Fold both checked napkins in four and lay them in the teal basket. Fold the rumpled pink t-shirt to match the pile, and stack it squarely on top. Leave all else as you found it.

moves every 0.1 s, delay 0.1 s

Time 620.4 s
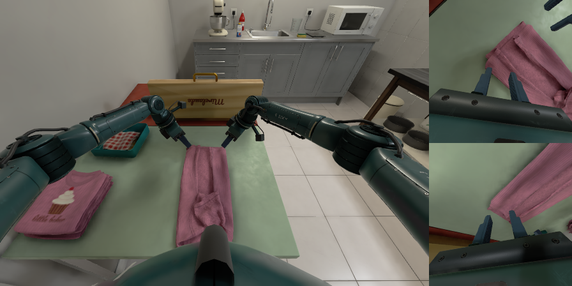C543 R510618378459590513451490414036e574557307 L472618377541590514551490415036e415560302 E500543

hold
hold
R499505504499503501500 L500505505499497499503
R497509508498505501504 L502510511498494499504
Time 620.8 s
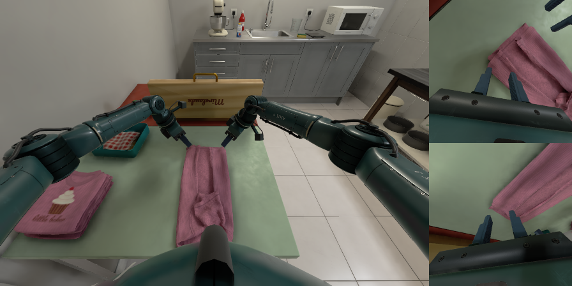C543 R510619379459590514449491414036e572557307 L472619378540590515552491415036e417560303 E500543

R496512509498506501500 L503512512498494499500
R497511508498507501504 L503511510498494499500
R498511505498507501500 L502511507498493499500
R498510503498506501500 L502510505498494499500
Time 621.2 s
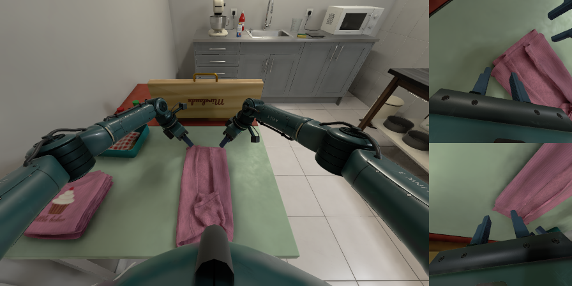C543 R508623382459590515442487420042e566559308 L473623383541590516559487421040e424561304 E500543

R499510502 L501510503499496500503
R498510501 L502510501
R499510500 L501510499500500500500
R499509499 L501509499
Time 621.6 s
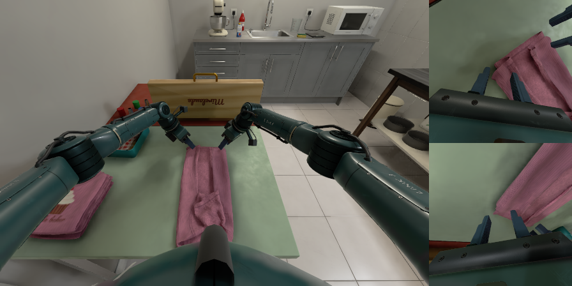C543 R508628383459590515439485422042e562561307 L474628384540590516563486424043e428563305 E500543

R499509499 L501509500
R499509499 L501509499
R500508499 L501508498
R500507499 L501507498
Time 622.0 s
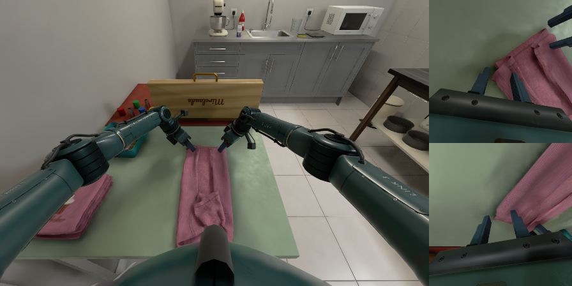C543 R507631382459590515439486422042e560563307 L474632383540590516563485424043e430565304 E500543

R499505499
L500502500
hold
hold
hold
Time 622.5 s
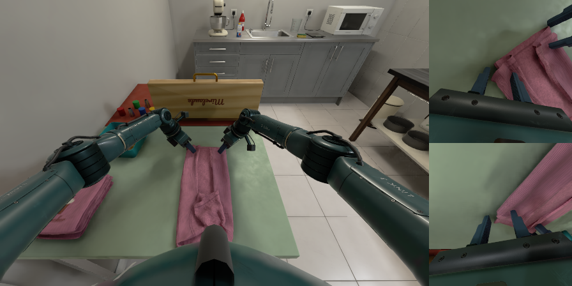C543 R507633382459590516439486422042e559564307 L474633383540590516563485424043e430566304 E500543

R500501499500500500494 L500501500500500500494
R499501499 L501501499
R499501498500500500494 L501501498500500500494
R498502498 L501501498500500500494
R499501498499501500494 L501501499500500500494
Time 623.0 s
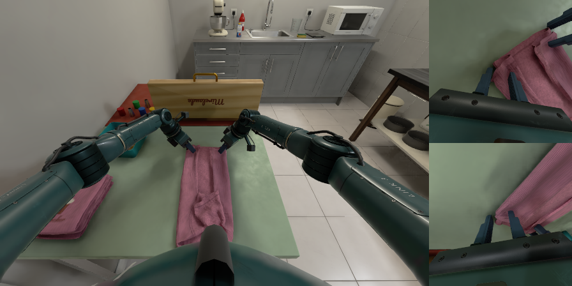C543 R507633382459590516439486422032e560564307 L474633383540590516563486424034e430566304 E500543

R499502498 L501501499500500500494
R499502498500500500494 L501501499500500500494
R498502498 L501501499500500500494
R498502498500500500494 L501502499500500500494
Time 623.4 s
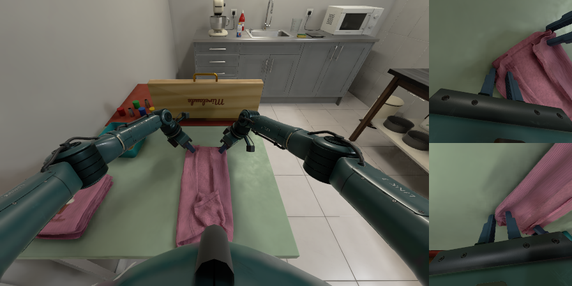C543 R507633381460590516438486423020e561564307 L475633382540590516563486424022e429566304 E500543

L501502498500500500494
R500502500500500500495 L500502498500500500494
R499501499 L500502499500500500496
R499501499500500500497 L501502499499500500497
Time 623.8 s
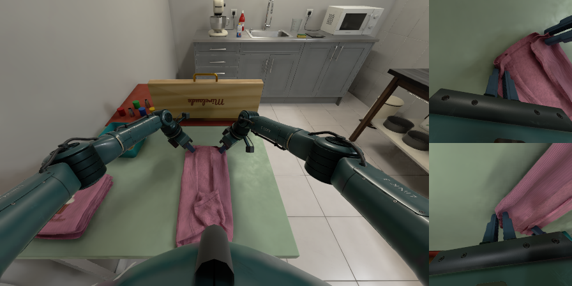C543 R506633381459590516438486423009e561564307 L475633382541590517563486424010e428567304 E500543

hold
R500501500500500500497 L501501499500500500497
R500501499 L501501498
hold
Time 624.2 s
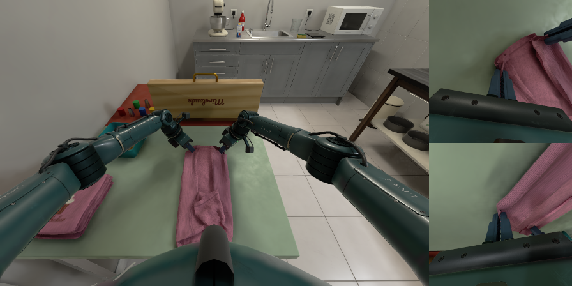C543 R506633380459590516439486422004e562564306 L476633381541590516563485424003e428567303 E500543

R500501500
hold
R500501501500500500504 L501501500500500500504
hold
R500501500 L500500500
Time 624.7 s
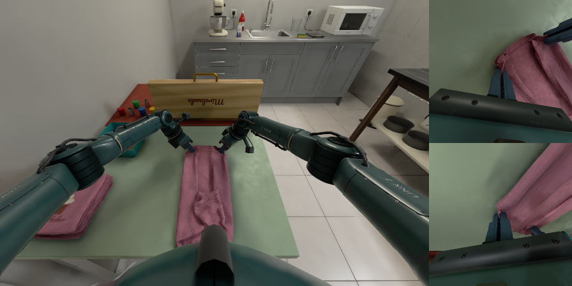C543 R505633380459590516439486422004e562564306 L476633381541590517563485424003e427567303 E500543

R500497499500499499500 L500497499500501501500
R501492497501498499500 L499492497501502501500
R501489497501497500500 L499489496501503501500e488493499
R501489496501497500500 L499488496501503500500e489492500
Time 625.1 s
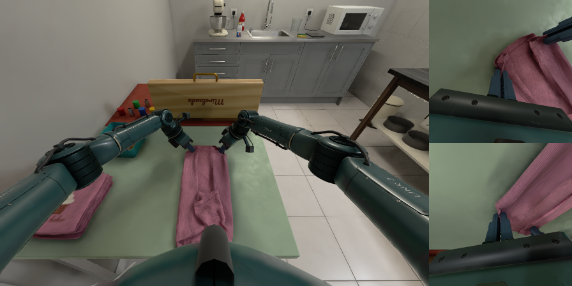C543 R505632379460590515440486421004e564564306 L476632380540590517562486423003e425566303 E500543

R501489496501497500500 L499489497501503500500
R502489496501498499500 L499489496501503500500
R501488496501498499500 L499489496501503501500
R500489496501497500500 L499489496501502501500
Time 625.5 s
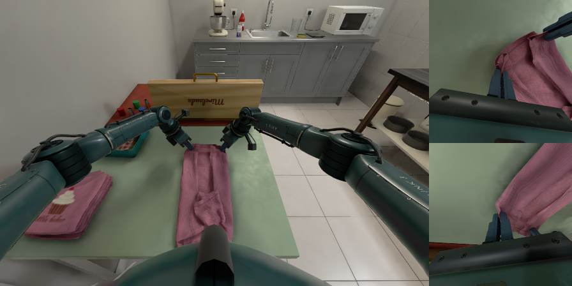C543 R506627377459590515443488419004e569562307 L475627378541590516559488420003e421564303 E500543

R500494498501498500500 L500494498501501500500
L500498499
L500500500
hold
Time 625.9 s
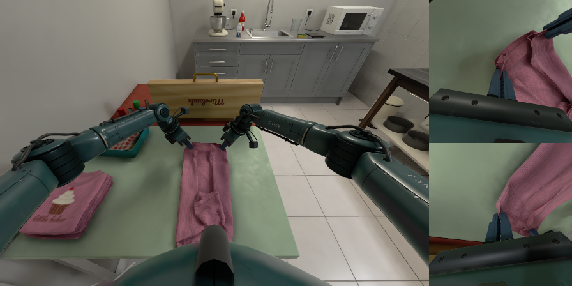C543 R506624376459590515444489418004e571560307 L475624377540590516557489419003e418563302 E500543

hold
hold
hold
R500491495501497499500 L500491495501503501500
R500482490502494499500 L500482489502506501500
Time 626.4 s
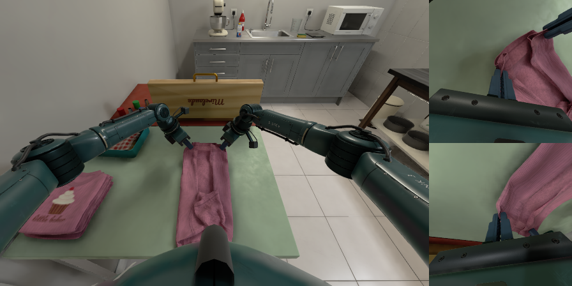C543 R506624376459590515445489417004e571560307 L475624377540590516557489419003e418563302 E500543

R501477488503492499500 L499477486502508501500
R501479487502492499500 L500479485502508501500
R500480486502492499500e515487499 L500480485502508501500
R500480486502492499500 L500481484502508501500
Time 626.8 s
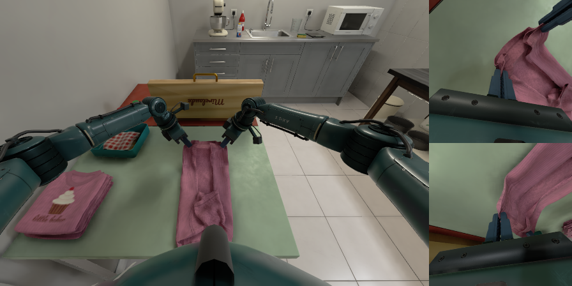C543 R506615371459590514454493412004e577556306 L475615371541590515548493412003e412560300 E500543

R500481485502492499500 L500481484502508501500
R500482484502493499500 L500482483502508502500
R500482483502492499500 L500482483502508502500
R500482483501491498500 L500482482501508501500
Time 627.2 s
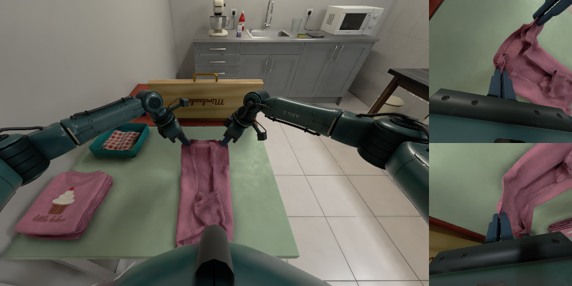C543 R506608364459590513464497407004e583552305 L475608364540591513538497407003e406557298 E500543

R500482481501491498500 L500483481501509501500e489490496
R500483480501491499500 L500484480501509502500e489489496
R500484479501492499500 L501484479501509502500
R500485479501492498500 L501485479501508501500
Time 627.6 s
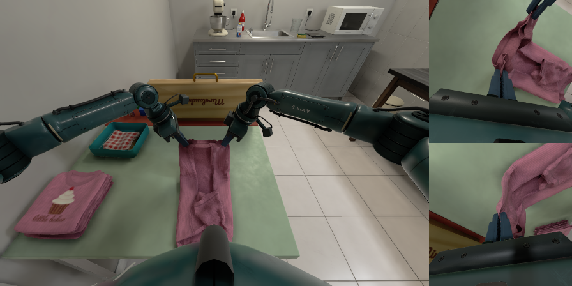C543 R507600356460591509476499403004e588548304 L475600356540591510526500403003e401552296 E500543

R500486478502491498500 L500487478501509501500
R500489478501491499500 L500488478501509501500
R500491478500492499500 L500490478500508502500
R500492477500492499500 L500492477500508501500
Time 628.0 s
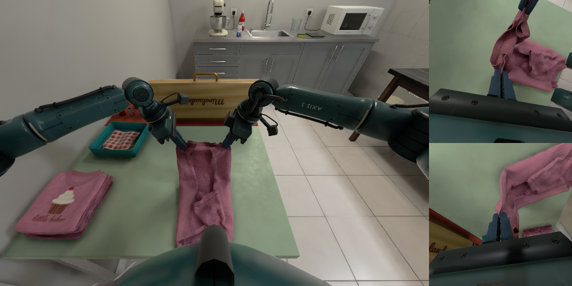C543 R507595347461592506488501401004e592545303 L475594347539592507514502401003e397550294 E500543

R500493476500492499500 L500494476500508501500
R500493476500492499500 L500494476500507501500
R499495477500493498500 L501495477499507501500
R500497477500493499500e506494497 L500497477499507501500
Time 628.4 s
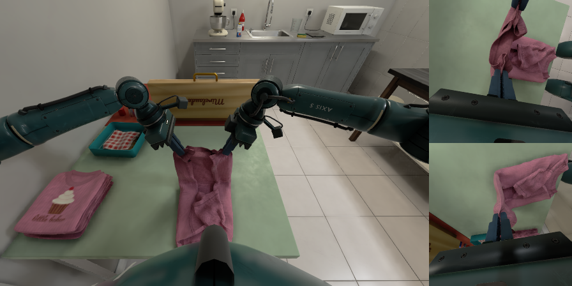C543 R507592337462592502499502400004e595543301 L475592337538592503503502400003e393549292 E500543

R500500477501492499500 L500500477501508501500
R500502478502492500500 L500502478503508500500e492496493
R500505479502492500500 L501504479503508500500e492498493
R500506479503492500500 L500506479503508500500
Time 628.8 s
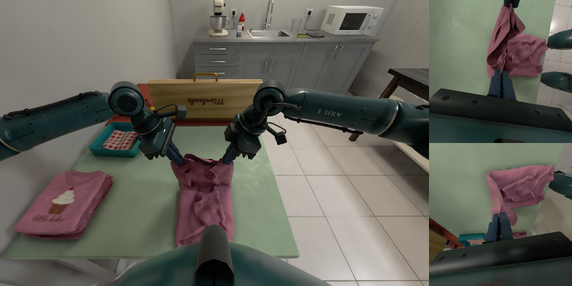C543 R507592327462593500510504401004e598542300 L475592327538593501492504400003e390548289 E500543

R500508479503492500500 L500508479503508500500
R500509480503493500500 L500509480503508500500
R500510481503493500500 L500510480502508500500
R500510481503492500500 L500510481502508500500
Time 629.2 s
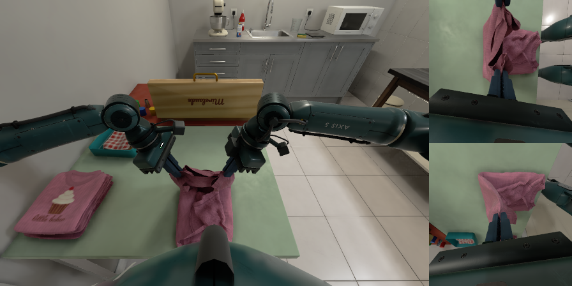C543 R507595319462593500521508403004e601543298 L475595318538593501480509402003e387550286 E500543

R500510481502492500500 L500511482503507500500
R500511482503493500500 L501511482503507500500
R499512483503493500500 L500512482503507500500
R500514483502493500500 L500513483503506500500
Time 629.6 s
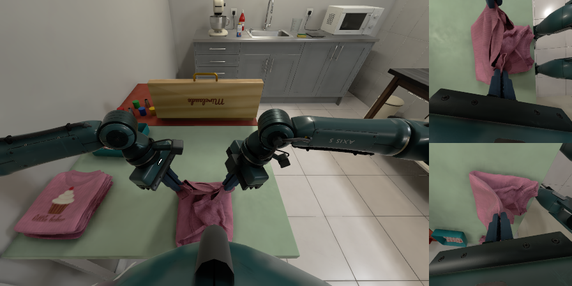C543 R507600311462593500531513406004e602546296 L476600310538593500470512405003e385552283 E500543

R500515484502494500500 L500515484502506501500
R500515484503494500500 L500516484502507501500
R500516485503493500500 L500516485503507500500
R500516486503493500500 L500516487503506500500
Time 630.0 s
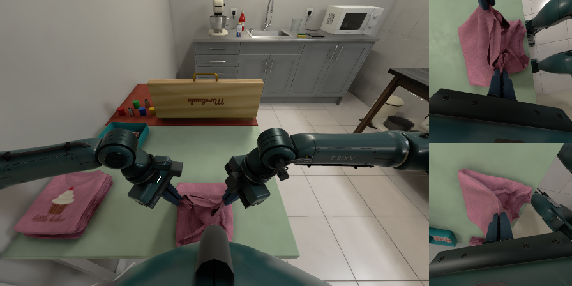C543 R507606304462593500540516410004e603549295 L476606304537593500461516409003e383554280 E500543

R500511491 L500510492501504500500
hold
L500500500
L500500500
hold
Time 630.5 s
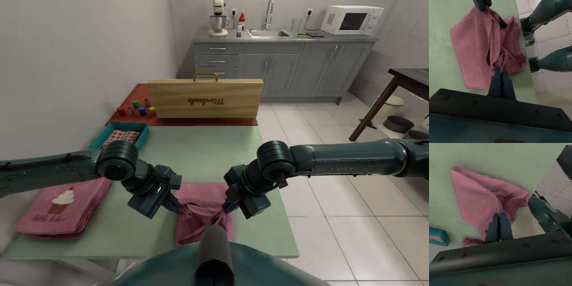C543 R507610301462593500544518412004e603552295 L476610301537593500457517411003e383556278 E500543

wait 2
R500505496501502500500 L500506495502498500500
R501511491503503500500 L500511491503497500500
R502514489503504500500e501506497 L500513489503496500500
R502513491503504500500 L499512491503496499500
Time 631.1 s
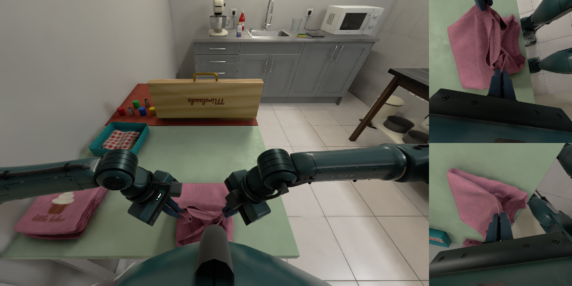C543 R507613298462593503542520411004e604553294 L476613298537593503460519410003e382557277 E500543

R501512492503504500500 L499513492503496500500
R501512492503504500500 L499512493503496500500
R501511493503504500500 L500511493503496500500
R501511494503503500500 L500511494503497500500
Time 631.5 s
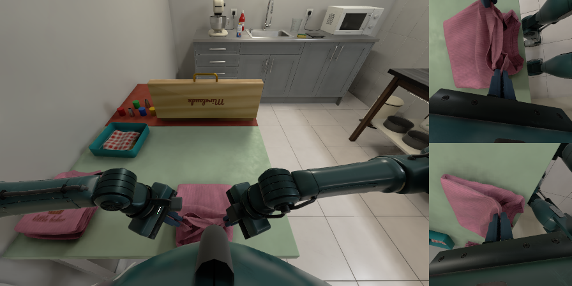C543 R508618295462592509536524410004e604557293 L475618295537592510466523409003e381560274 E500543

R500510495503502500500 L500510495503498500500
R500510496503502500500 L500510495503498499500
R501510496502502500500 L499510495503498499500
R501509496502502501500 L499509496503498500500
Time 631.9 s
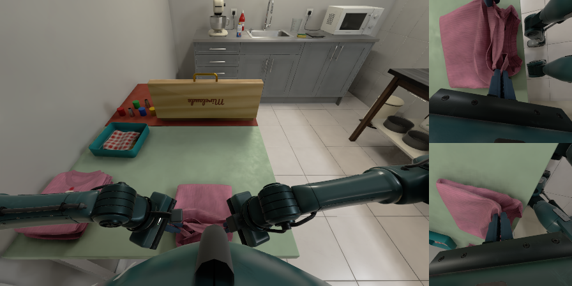C543 R508623293463592514533527410004e604561291 L475623293538591515469527409003e381563272 E500543

R500508496503503501500 L499508497503498500500
R500507497503503500500 L500507498503498500500
R500504498502501500500 L500504498
hold
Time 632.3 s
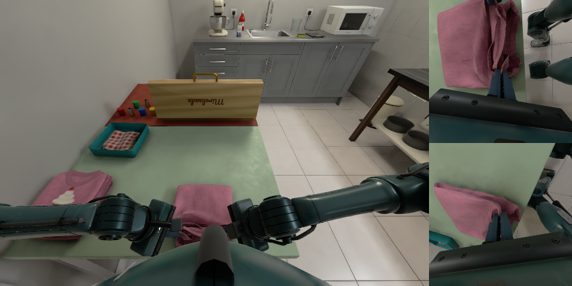C543 R508626292463591519529531410004e603565290 L475626291537591520472531409003e381566270 E500543

hold
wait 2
R500501500 L500501499
R500502498499500500500 L500502498499500500500
R500502497 L500502497
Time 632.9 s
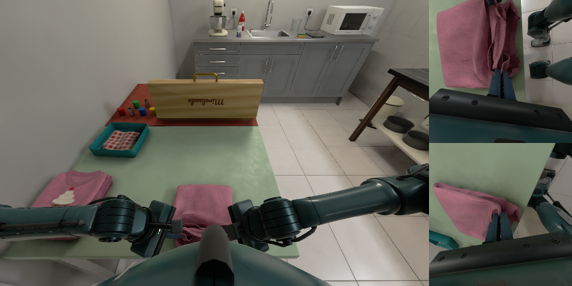C543 R508626291462591519530531410004e604565290 L475626291537591520472531409003e381566270 E500543

R500501497499500500510 L500501497498500500510
R500500497498500500504 L500501497498500500505
R500500497 L499500497498500500503
R500500497498500500493 L500500497
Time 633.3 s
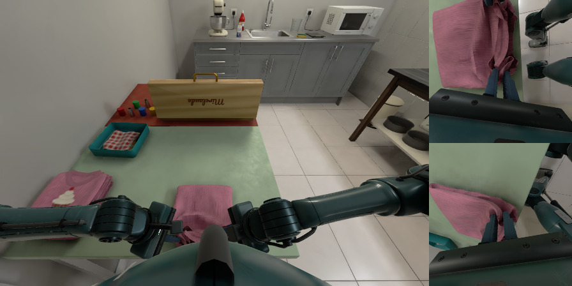C543 R508627290462591517530529409009e604566289 L475627290537591517472529408009e381566270 E500543

R501501496498500500513 L500500497499500500506
R501500497498500500500 L500501497498500500500
R500500497498500500516 L499501496498500500507
R500500497 L499500496498500500500
